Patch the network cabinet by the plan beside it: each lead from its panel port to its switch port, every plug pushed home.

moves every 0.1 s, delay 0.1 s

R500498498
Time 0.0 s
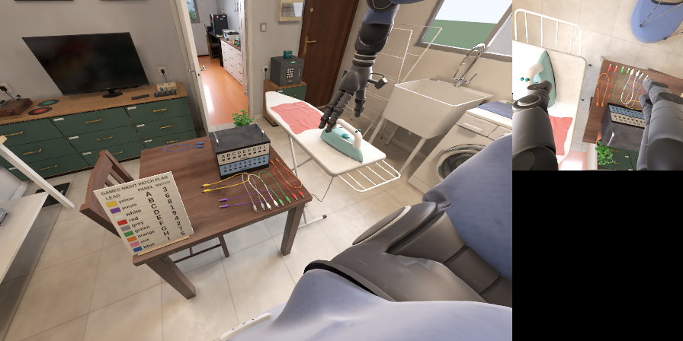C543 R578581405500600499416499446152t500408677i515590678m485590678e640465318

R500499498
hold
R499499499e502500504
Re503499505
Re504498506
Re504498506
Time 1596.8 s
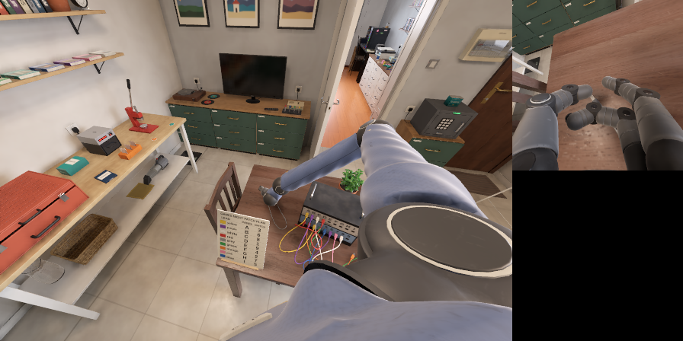C543 R521731441508568573590526466000t500480669i515516678m485475619e601589389

R516509503501500497500
R507503500
hold
R500499499
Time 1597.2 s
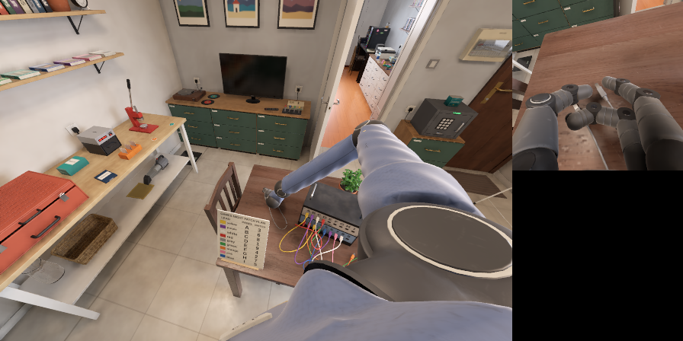C543 R527735443510566574592523467000t500480669i515516678m485475619e600589389

hold
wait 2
R499498499
R498498500 B500501499
R496498500500499500500 B500502497
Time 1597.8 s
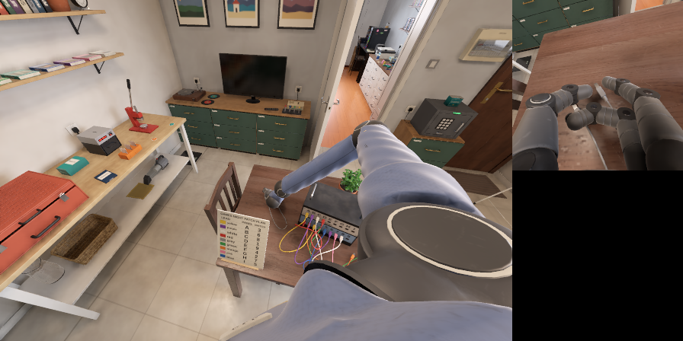C543 R527735443510566574592523467000t500480669i515516678m485475619e600589389

R494498501 B499502496
R493498502500499500500 B499503495
R492498503500498500500 B498504493
R490498504 B498505491
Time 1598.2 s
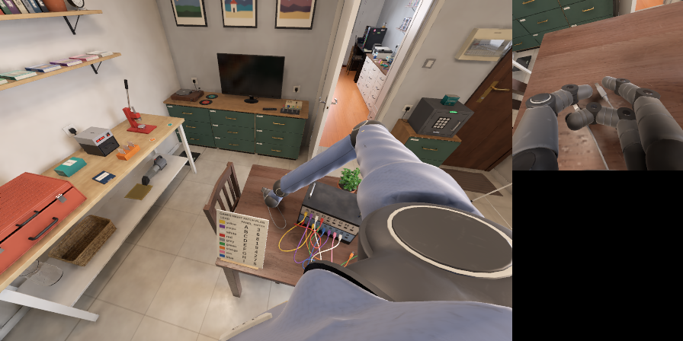C543 R524735444509566574592523469000t500480669i515516678m485475619e599589390

R488498505501498500500 B498506490
R487498506501498500500 B498507489
R486498507500497500500 B497507488
R483498507500497500500 B497508486
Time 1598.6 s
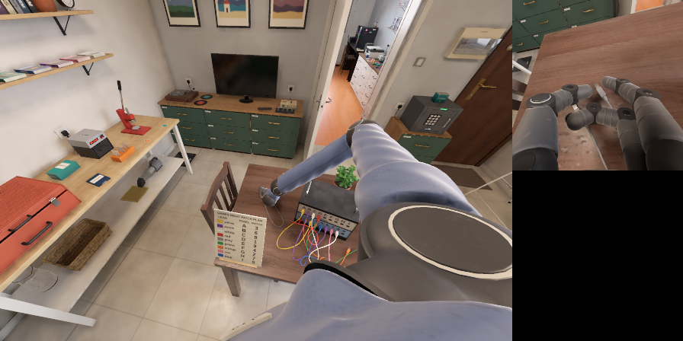C543 R519735448506566575593523472000t500480669i515516678m485475619e595590391

R482498507500497500500 B497509485
R481498508500497500500 B497510484
R479497509500497500500 B497510483
R477498509500496500500 B496511481
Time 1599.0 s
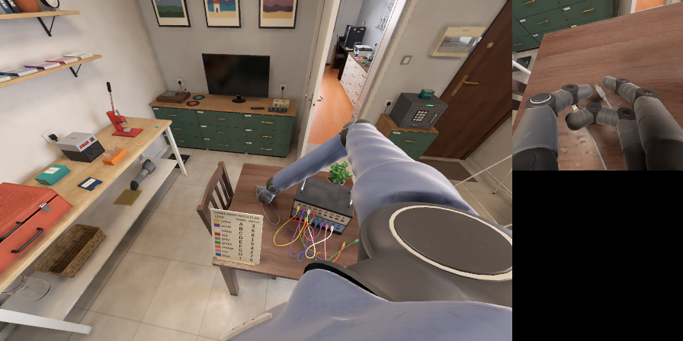C543 R511735451503566575594523476000t500480669i515516678m485475619e589590393

R477498509500496500500 B496511480
R476498508500496500500 B496512480
R474498508500496500500 B496513479
R473498509500495500500 B496513478
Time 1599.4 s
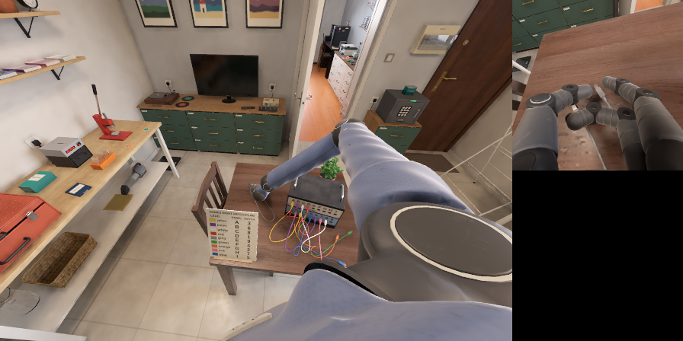C543 R500735456499566575596523481000t500480669i515516678m485475619e582591395

R472498509500495500500 B495513477
R471498509500495500500 B495513477
R470497508500495500500 B495514477
R469497508500495500500 B495515476
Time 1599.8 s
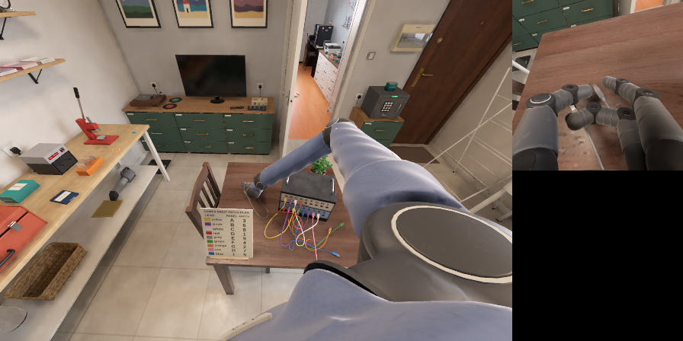C543 R488735460493566575597522489000t500480669i515516678m485475619e574591397

R468498508500495500500 B495515475
R468498507500495501500 B495515475
R468498507500495501500e474501504 B495515475
R469498506500495500500 B495515475
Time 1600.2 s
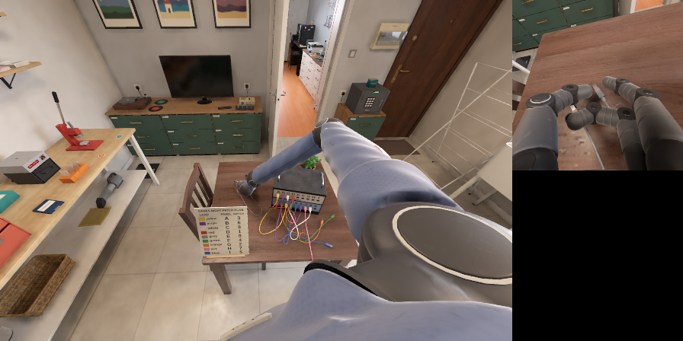C543 R475735464488566574597523495000t500480669i515516678m485475619e565592399

R467498505500495500500 B495515474
R468498504500495500500 B495515474
R467497504500495500500 B495515475
R468497504501495500500 B495515475
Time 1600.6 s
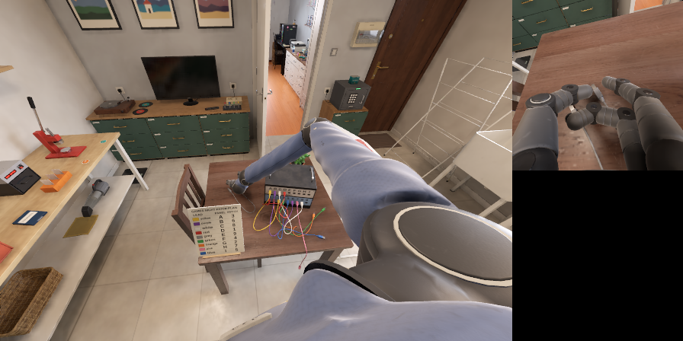C543 R461735466483566573597523502000t500480669i515516678m485475619e555592400

R468498503500495500500 B495515475
R469498502500495500500 B496514475
R468498501500495500500 B496514476
R469498501500495500500 B495514477
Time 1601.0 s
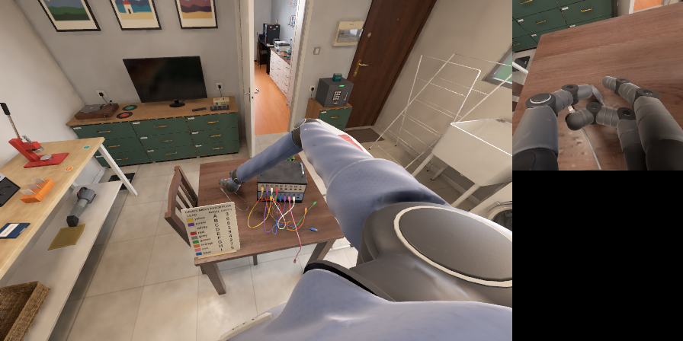C543 R447735468478566571597522510000t500480669i515516678m485475619e546594400

R470498501500496500500 B495514477
R472497500501496501500 B496513477
R472498499500496501500 B496513478
R473498499500496500500 B496512480
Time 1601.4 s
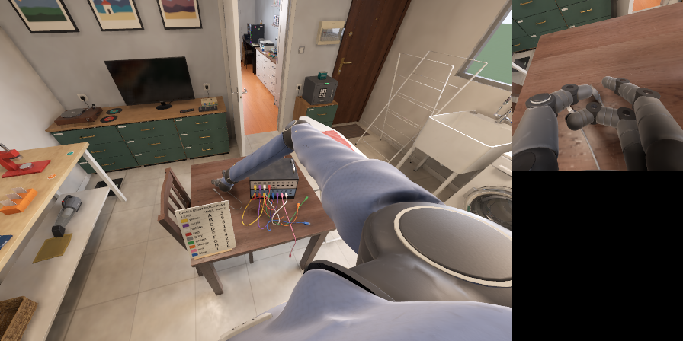C543 R435735468473566570596523516000t500480669i515516678m485475619e537595400

R474498499500496500500 B496512481
R475498499500496500500 B496511481
R477498498500496500500 B496511482
R479497497500496500500 B496510483
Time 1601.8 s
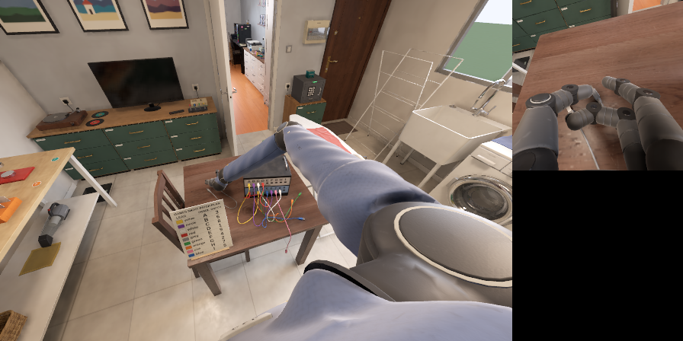C543 R424735468469566568595523521000t500480669i515516678m485475619e530596399

R480498497500497500500 B497509484
R482498498501497500500 B497508486
R483499498500497500500 B497508487
R484498497500498500500 B498507488
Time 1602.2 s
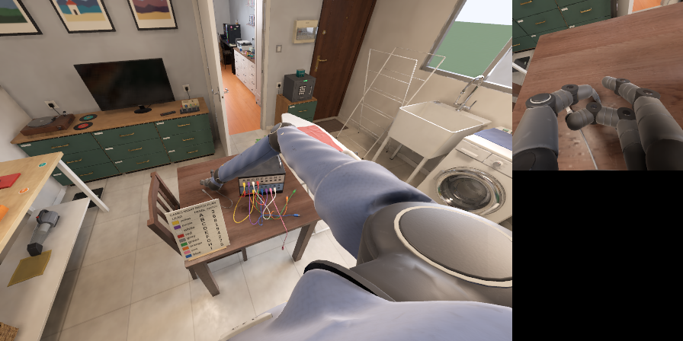C543 R416735467466566567594523526000t500480669i515516678m485475619e525596398

R486497498500498500500 B498506489
R488498498 B498506490
R490498497500498500500 B498505492
R491498497 B499504494
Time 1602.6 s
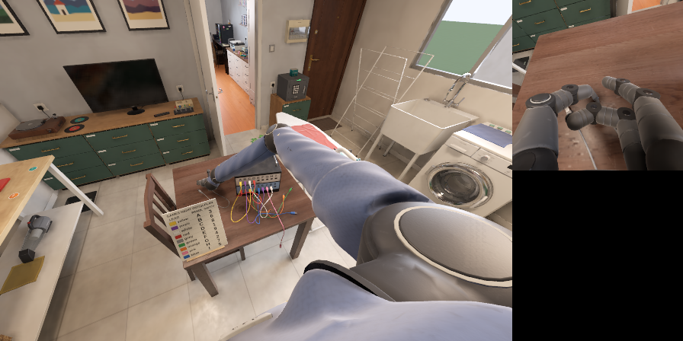C543 R411735467464566566593523528000t500480669i515516678m485475619e521597397

R494498498 B499503495
R496499499 B499502496
R498498499
hold
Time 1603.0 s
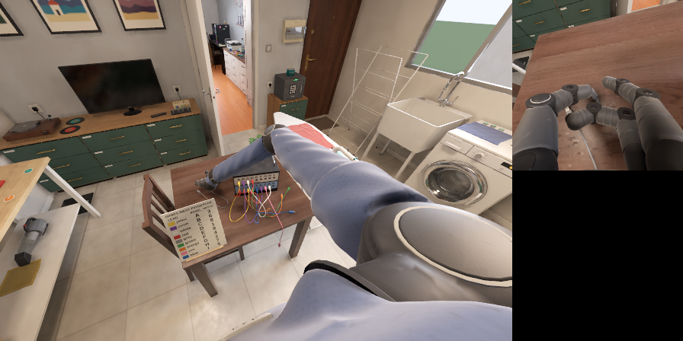C543 R409735467464566565593523528000t500480669i515516678m485475619e520597396

hold
hold
R497502497
R493506494500499500500
R492508493
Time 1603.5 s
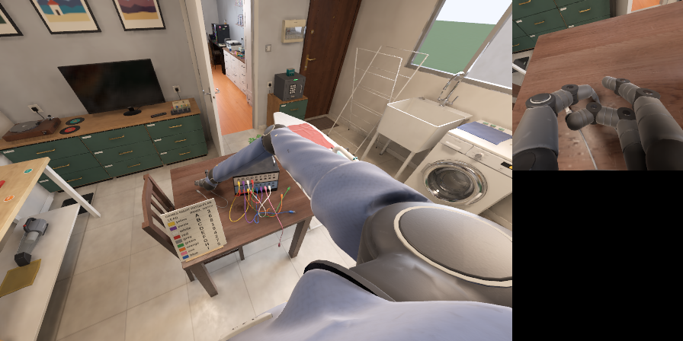C543 R408736466464566565593523528000t500480669i515516678m485475619e518598396

R493507494
R496504496
R498501498
hold
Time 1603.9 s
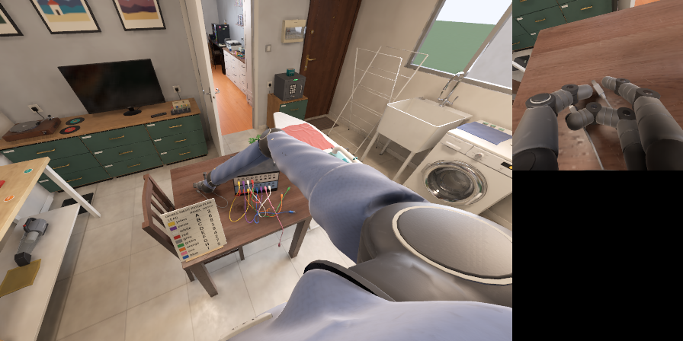C543 R406739465463566565593523529000t500480669i515516678m485475619e516601394

R500499498
hold
hold
hold
R500500498499498498500
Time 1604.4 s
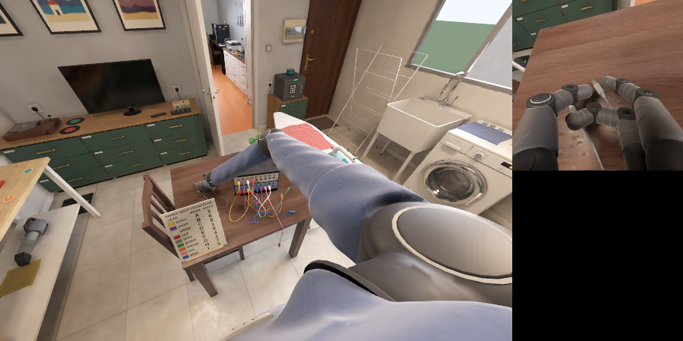C543 R406739465463566565593523529000t500480669i515516678m485475619e516601394

R501503497497496496500
R501506497
R501509498
R499506498500500499500
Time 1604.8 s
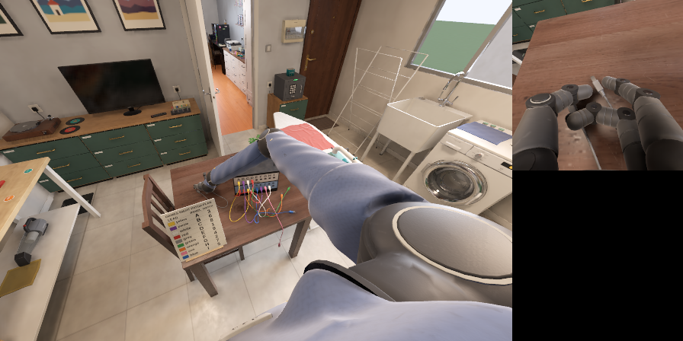C543 R406743464463570562593520532000t500480669i515516678m485475619e515601394

R498501500
R498498500
R499499500
R499498500
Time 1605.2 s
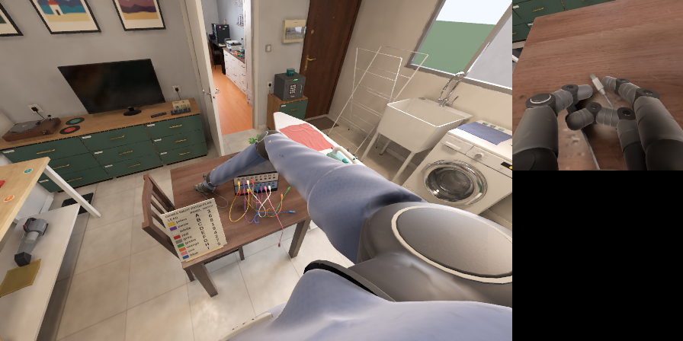C543 R406744464464570562593520532000t500480669i515516678m485475619e514602393

hold
hold
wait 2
R501497499
hold
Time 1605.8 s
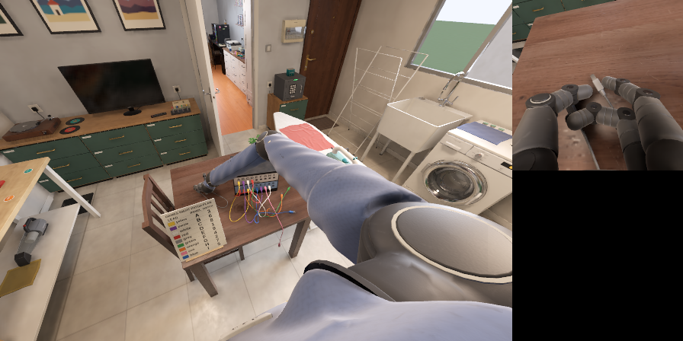C543 R406743465464570562593520532000t500480669i515516678m485475619e514602393

hold
hold
R499501500500501500500
R499503500500502500500
hold
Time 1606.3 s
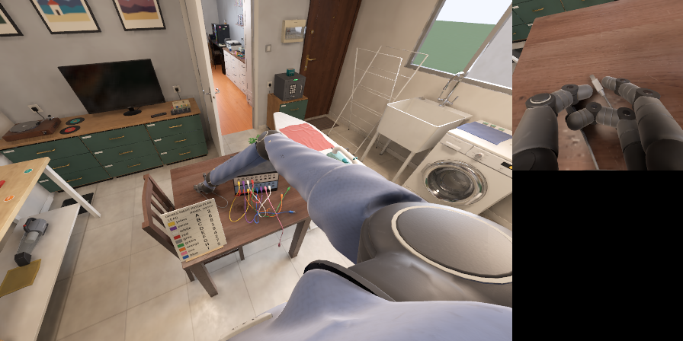C543 R405744465464570562593520531000t500480669i515516678m485475619e513603393

R500500499
hold
hold
R500499498
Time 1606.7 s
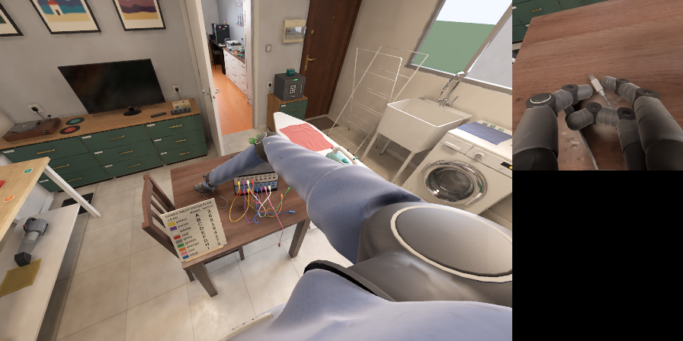C543 R405745465465570563593520530000t500480669i515516678m485475619e513604393

R500500499
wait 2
R500500498t500502497i500501501
R500501498t500500497
Rt500500497i500502502
R499501498t500499500i500503502
Rt500500502i500505503
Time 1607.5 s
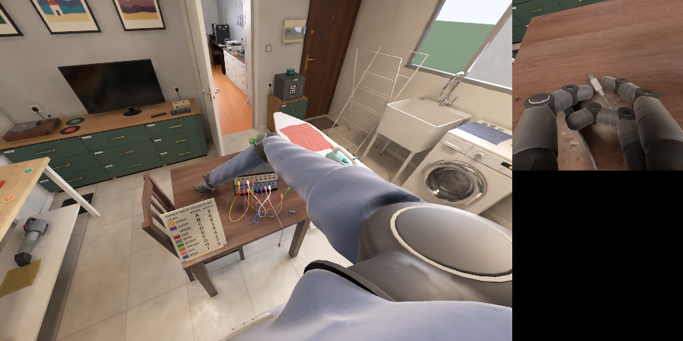C543 R405745465465569563593520530000t500480666i515516678m485475619e512604393

hold
Rt500507502i500502502
Ri500482492
hold
Rt500505499
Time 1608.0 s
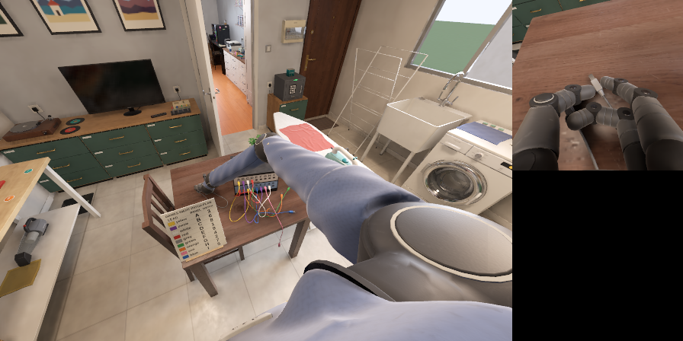C543 R405745465465569563593520530000t500485668i515510676m485475619e512604393

Rt500508496i500487494
Rt500510495i500487494
R500502499500500500500
Rt500512494
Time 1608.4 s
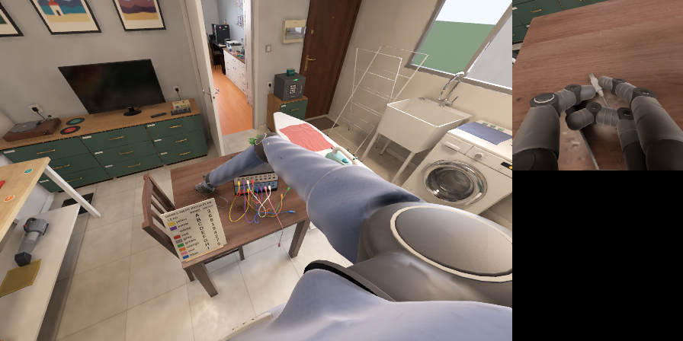C543 R405745465465569563593520530000t500486668i515510676m485475619e512604393

Rt500512494
Rt500513493
Rt500514493
Rt500515493
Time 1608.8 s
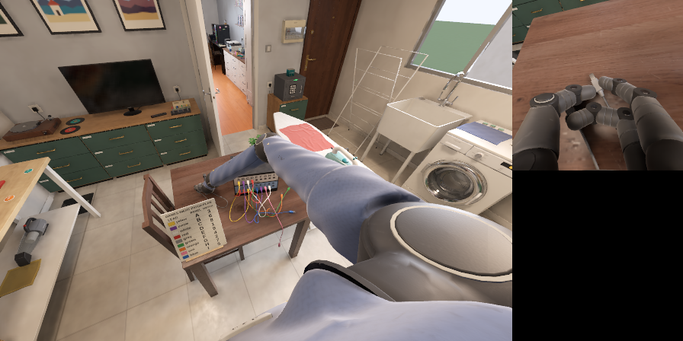C543 R405745465464569563593521530000t500487667i515511676m485475619e512604393

hold
Rt500515493
R502501499
R502500499
R503498499t500513493
R503495498t500512494
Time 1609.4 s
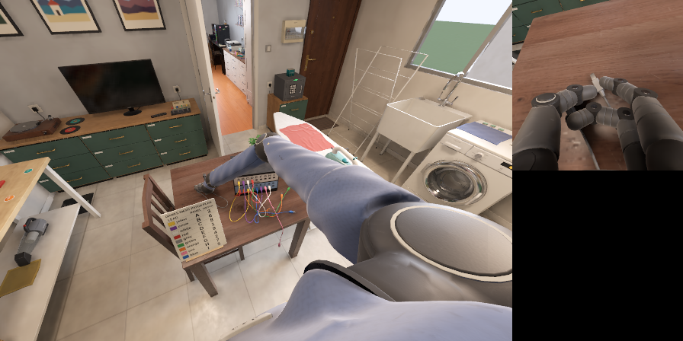C543 R405745465465570563593520530000t500488668i515512676m485475619e513604393

R502492497t500510494
R501490497t500508495
R501490498t500506495
R500490497t500504496
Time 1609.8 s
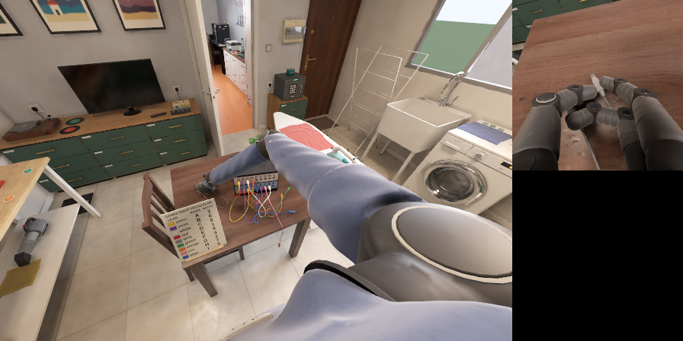C543 R406742464465570563593520530000t500487668i515512676m485475619e515601394

R500490498
R501490498
R501492497
R501494498
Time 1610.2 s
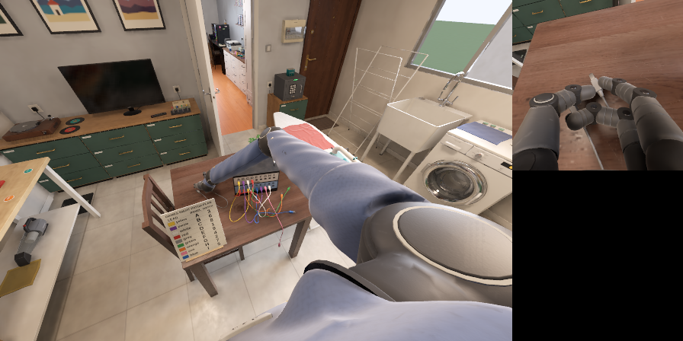C543 R407739464465570563593520530000t500485668i515510676m485475619e516599395

hold
R500497499
hold
hold
hold
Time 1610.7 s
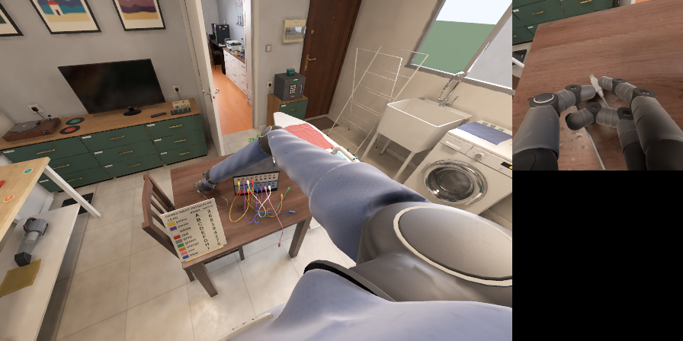C543 R407738464465570563593520530000t500485668i515510676m485475619e517598395

R502496497
R505493493499500500500
R510487488
R514482484499500501500
R518479480498500501500
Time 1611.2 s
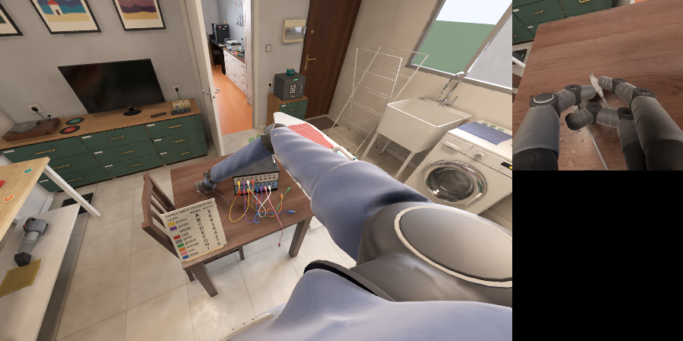C543 R410735460465570562593521530000t500485668i515510676m485475619e523594398

R521477477497499501500
R522475476497499501500
R522476476497500501500
R521476476497500501500
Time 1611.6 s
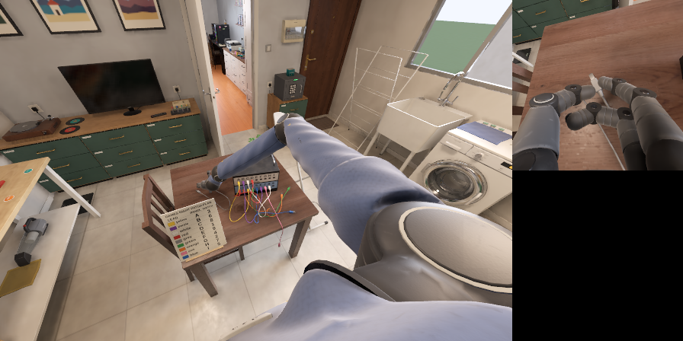C543 R419726451463572559593523530000t500485668i515510676m485475619e536586402

R521476476497500500500
R522477476497500500500
R523476477497501501500
R525477477497503502500
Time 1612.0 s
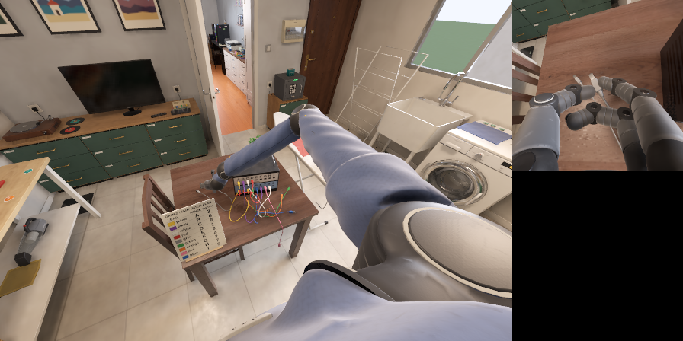C543 R428716441462574556592526528000t500485668i515510676m485475619e550579404

R525477478498505502500e527489500
R525477478498507502500e524491499
R525478478498507502500e525493498
R526479479498506502500e528494497
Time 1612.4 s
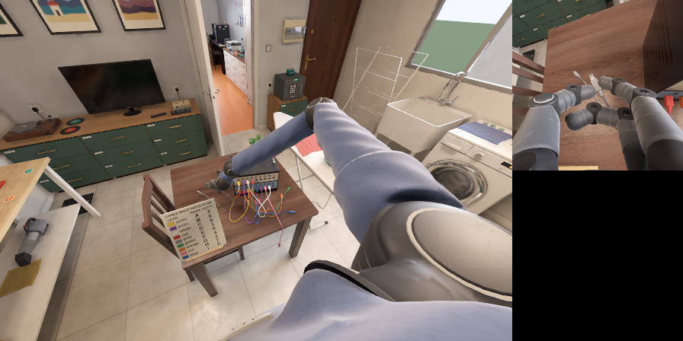C543 R439707432464574557593530520000t500485668i515510676m485475619e561574403

R526478480498506502500e529493497
R528479480498507502500e528494496
R530481482498508503500e529494495
R533483486497508503500
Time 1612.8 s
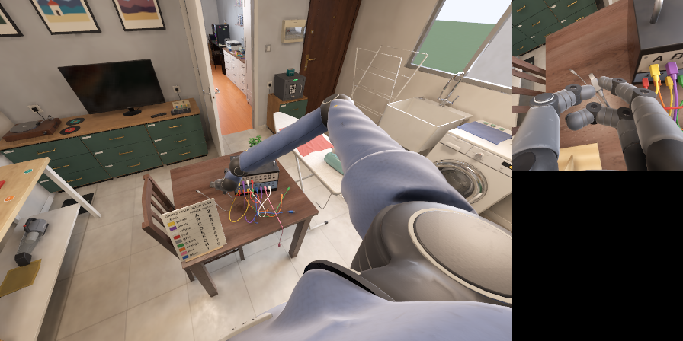C543 R450698424467575558594534510000t500485668i515510676m485475619e574571402

R535486489497508504500
R536490493497509505500
R538493496497509505500
R538494498497509505500
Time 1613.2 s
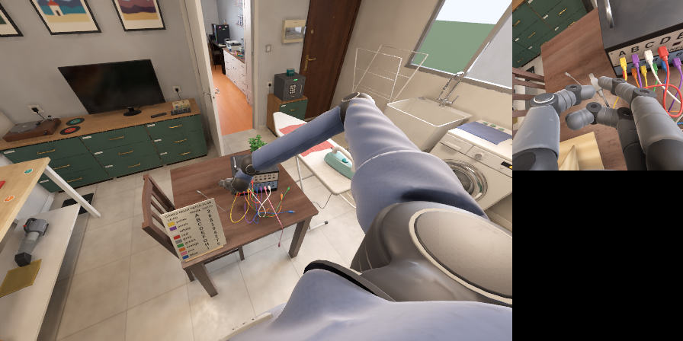C543 R465693421469575558592540497000t500485668i515510676m485475619e590570397

R538494499498509505500
R539495499498509506500e544497482
R539497501497509508500e545497478
R539500502496508511500e552498473
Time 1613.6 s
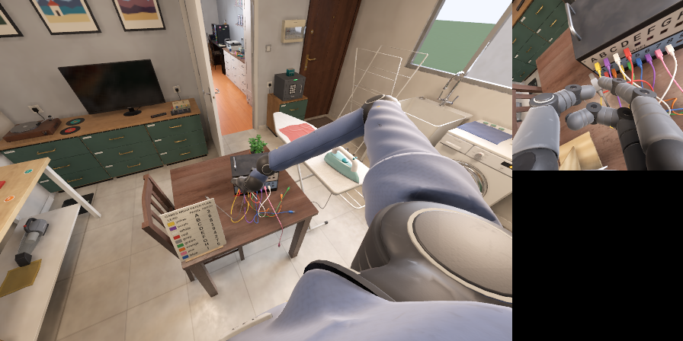C543 R482691421470575559586547483000t500485668i515510676m485475619e608568390

R538502504496507514500e556500468
R538505506496507517500e553503465
R536507507496507519500e547504466
R532512509496506522500e540505469
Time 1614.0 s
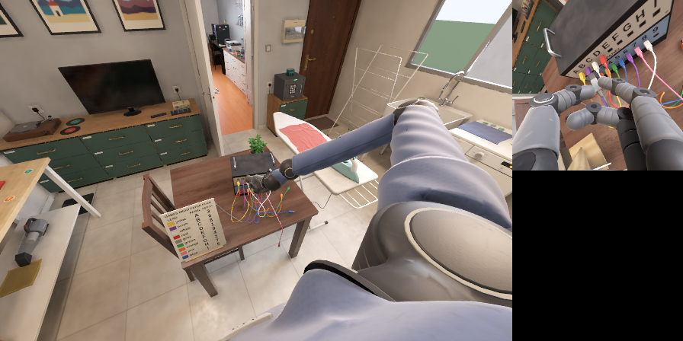C543 R497693424462572558572562470000t500485668i515509676m485475619e628569377

R528516510496505525500e529508475
R519519511496503528500
R511522511496502530500
R503521510496501531500
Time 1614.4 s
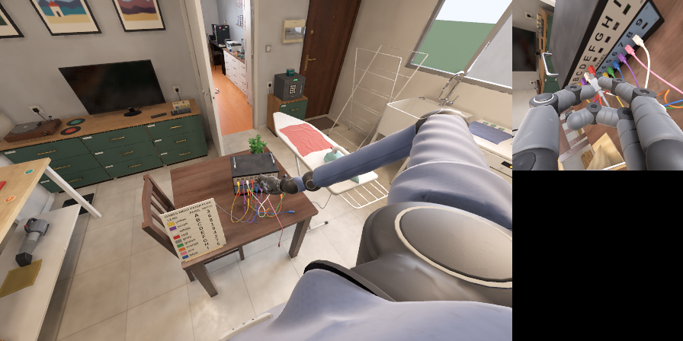C543 R506700429443559557543581460000t500485668i515509676m485475619e635574371

R498518508496501532500
R495515507496500533500
R493514506497500532500e468549511
R489512508498500526500
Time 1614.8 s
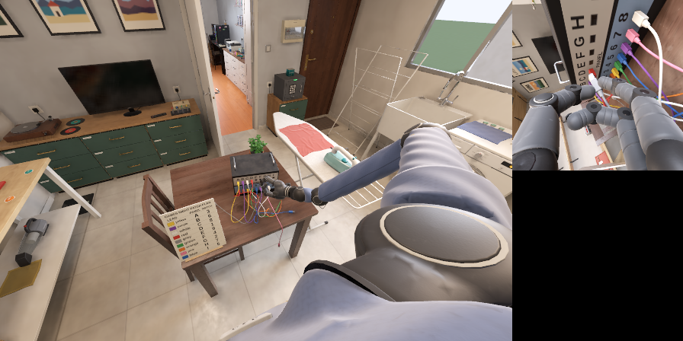C543 R506707433423532554504588453000t500485668i515509676m485475619e627589373

R486510509499500520500
R488507506499500513500
R493503502500500508500
R496500501500501504500
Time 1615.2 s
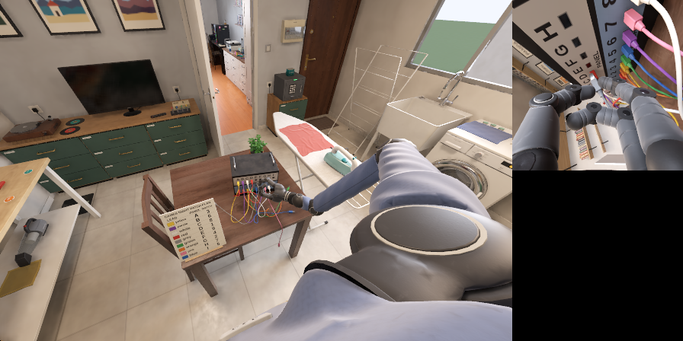C543 R501710437417514553482585450000t500485668i515509676m485475619e619601375

R498499500500501502500
R498500499
hold
R499499499
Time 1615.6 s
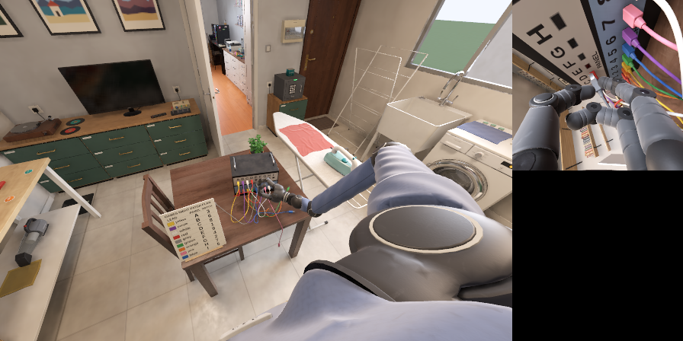C543 R501711437417512554480584450000t500485668i515509676m485475619e618603375

hold
hold
R500498503500499500500
R501499507500497501500
R501499508
